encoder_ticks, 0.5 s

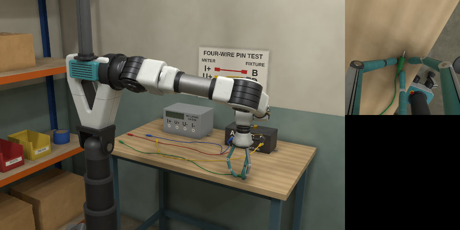R joints 52 84 -76 97 -97 67 19, 390 -477 13, 0 0 -100, -100 10 0, 28, tips 0 -21 200, 18 10 200, -17 10 200. Torso joints 462. Base. Camera -990 -990 716, 81 51 -28, 53 -85 0
2640,3003,1180,3147,942,2805,2267,28,0,-21,200,18,10,200,-17,10,200,462,0,0,2048

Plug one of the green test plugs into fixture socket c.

2677,3007,1211,3241,837,2903,2374,28,0,-21,200,18,10,200,-17,10,200,462,0,0,2048
